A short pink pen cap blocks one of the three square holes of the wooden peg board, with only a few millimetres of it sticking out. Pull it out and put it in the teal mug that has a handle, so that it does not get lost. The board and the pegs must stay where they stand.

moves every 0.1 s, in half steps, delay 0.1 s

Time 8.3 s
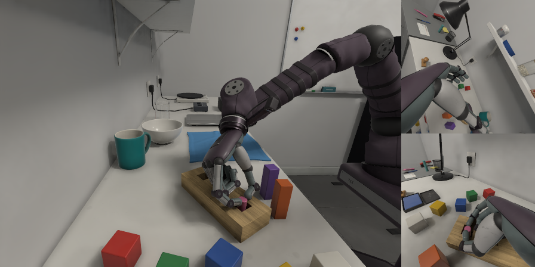C520 R524563333534582453419500441003t517528622i516555623m507535570r491533561l478533556e609488396 L569478312416521549539461583114t515524637i521391641m504391641r487390636l472389618e705467354

R500444502500506500500t499501499r500501500
R497436505496516501500m500501501l500500501
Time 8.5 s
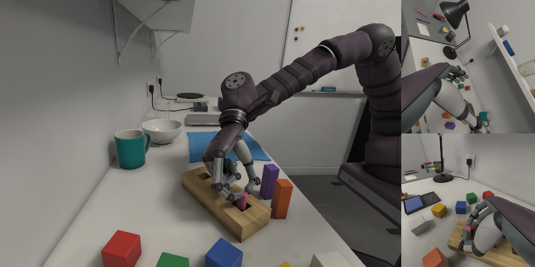C520 R523560333534582453419500442003t517528621i517555623m507536569r491535560l478534554e610487396 L569478312416521549539461583114t515524637i521391641m504391641r487390636l472389618e705467354

R486430515492528501500r500500501
R474430527490536502500
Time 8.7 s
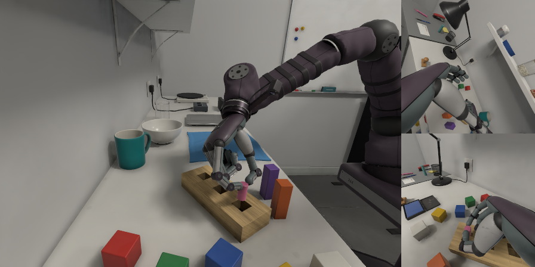C520 R523554333531581451416499446003t517528621i517555623m507536569r491535561l478534555e612485397 L569478312416521549539461583114t515524637i521391641m504391641r487390636l472389618e705467354

R460434540488540502500
R448444550488544502500
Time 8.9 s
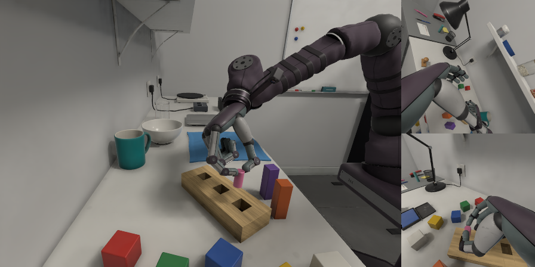C520 R520548335525580445410497456003t517528621i517555623m507536570r491535561l478534555e615482398 L569478312416521550539461583114t515524637i521391641m504391641r487390636l472389618e705467354

R439456556488544500500
R435466558488544500500
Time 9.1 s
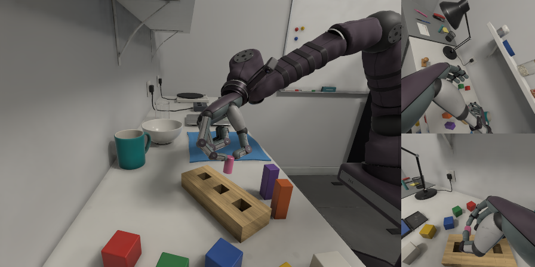C520 R515543339517578440405495468003t516528621i517555623m507536570r491535561l478534555e617479400 L569478312416521549539461583114t515524637i521391641m504391641r487390636l472389618e705467354

R431474559486544502500
R432480561486546502500
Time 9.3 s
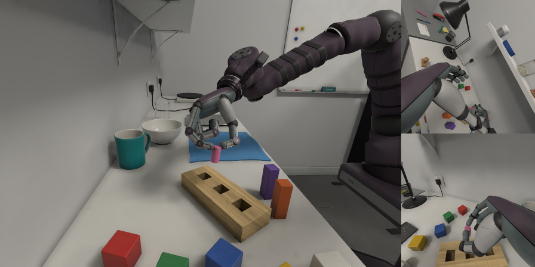C520 R507540345507575434402494484003t516528621i517555623m507536570r491535561l478534555e617479402 L569478312416521549539461583114t515524637i521391641m504391641r487390636l472389618e705467354

R432484561488546502500m500500501r500500501
R430488563488546502500t500502499i501495497
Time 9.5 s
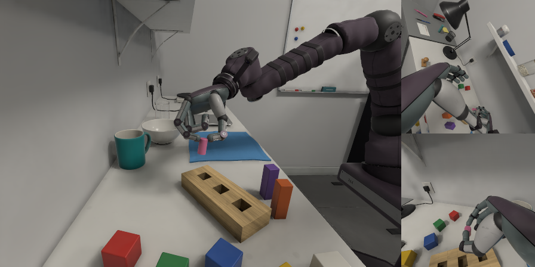C520 R500539350497572431400494497003t516528621i517555623m507536570r491535561l478534555e617479403 L569478312416521549539461583114t515524637i521391641m504391641r487390636l472389618e705467354

R430492561488546502500t500503499m500500499r500500499l500501499
R430494561488546502500i501494497m500501497r500501497l500501498
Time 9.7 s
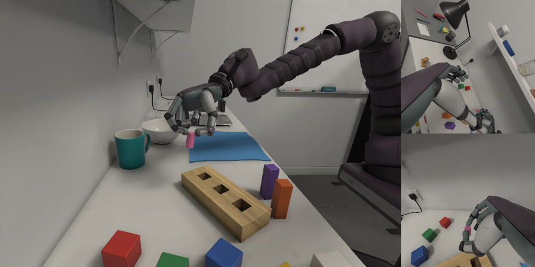C520 R495538354490570430401493508003t517528621i517555623m507536570r491535562l478534555e617479403 L569478312416521549539461583114t515524637i521391641m504391641r487390636l472389618e705467354

R429494559488546502500t500504499m500501497e483518485
R430498561488546502500i501493496m500501497r500501498l499501498e480524481
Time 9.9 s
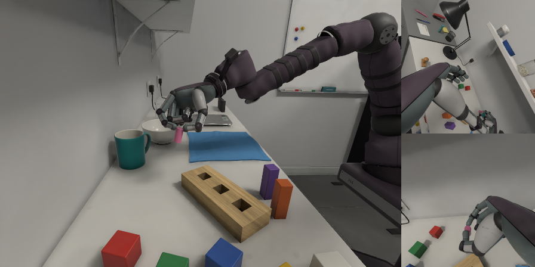C520 R488537359480568429402493521004t517528621i517555623m507537568r491535560l478535554e616480403 L569478312416521549539461583114t515524637i521391641m504391641r487390636l472389618e705467354

R429500559486546502500t500505498e476528478
R430500561486546502500t500506498i501492496e474532480
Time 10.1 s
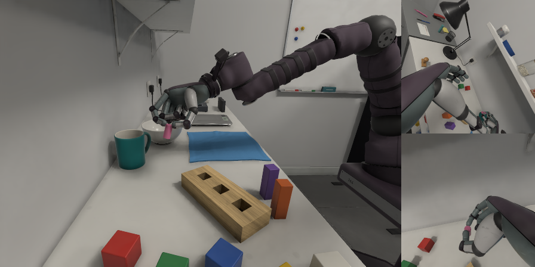C520 R480537366468564430407494537004t517528621i517555623m507538566r491536558l477535552e613483401 L569478312416521549539461583114t515524637i521391641m504391641r487390636l472389618e705467354

R429502559486544502500r500500499e470538479
R429504559488546502500e466542482
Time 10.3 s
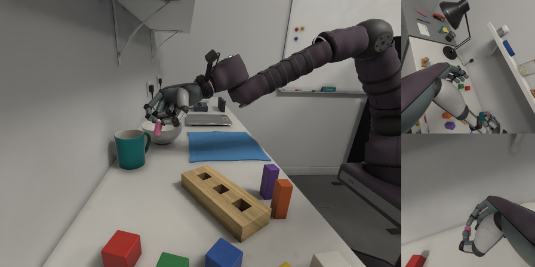C520 R473537371459561432413496549004t517528621i516555623m507538566r491536558l477536552e610486400 L569478312416521549539461583114t515524637i521391641m504391641r487390636l472389618e705467354

R429506557488544502500
R433506555488542502500
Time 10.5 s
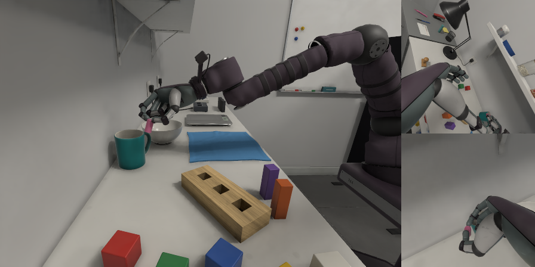C520 R467538377450559436420498560004t517528621i516555623m507538566r491536557l477536552e607489399 L569478312416521549539461583114t515524637i521391641m504391641r487390636l472389618e705467354

R440508549492532501500
R448508540494520501500
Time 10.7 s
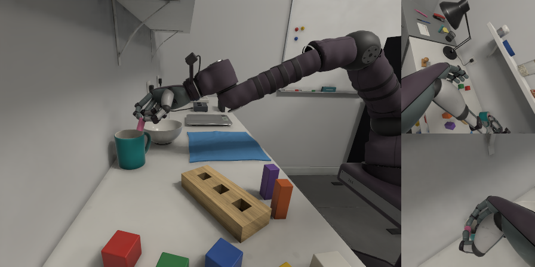C520 R461539381443557440427499569004t517528621i516555623m507538566r491536557l477536552e604493401 L569478312416521549539461583114t515524637i521391641m504391641r487390636l472389618e705467354

R463506531t500505499i502493496e466530539
Rt500503499i501495497e480520522
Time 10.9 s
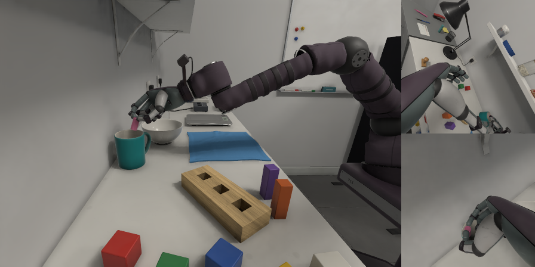C520 R457540384441556442430500571004t517528621i517555623m507538566r491536557l477536552e602494403 L569478312416521549539461583114t515524637i521391641m504391641r487390636l472389618e705467354

Rt500502500m500499502r500499502l501499501
Rm500499503r500499503l501499502
